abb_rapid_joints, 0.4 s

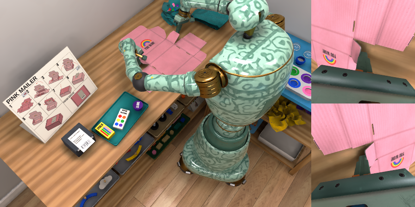R joints 75 24 -71 50 115 -90 43, 615 -179 44, -2 35 -93, -6 93 36, 0. L joints 73 31 -74 64 112 -85 55, 594 178 44, 2 -35 -94, -5 93 -35, 0. Torso joints 300. Base. Camera -286 890 1341, 39 -38 -84, -69 -72 0
T_ROB_R: MoveAbsJ [74.8,24.3,-71.5,50.5,114.7,-89.9,43.4], vmax, fine, tool0;
T_ROB_R: g_MoveTo 0.0;
T_ROB_L: MoveAbsJ [73.3,30.7,-73.8,64.0,111.9,-85.2,55.1], vmax, fine, tool0;
T_ROB_L: g_MoveTo 0.0;
Set_torso [300.2];
Set_base [0.0,0.0,0.0];

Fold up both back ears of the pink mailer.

T_ROB_R: MoveAbsJ [80.0,17.9,-79.1,54.1,108.4,-94.8,59.6], vmax, fine, tool0;
T_ROB_R: g_MoveTo 0.3;
T_ROB_L: MoveAbsJ [81.0,21.8,-83.3,62.8,108.9,-91.9,70.1], vmax, fine, tool0;
T_ROB_L: g_MoveTo 0.3;
Set_base [0.0,0.2,0.0];
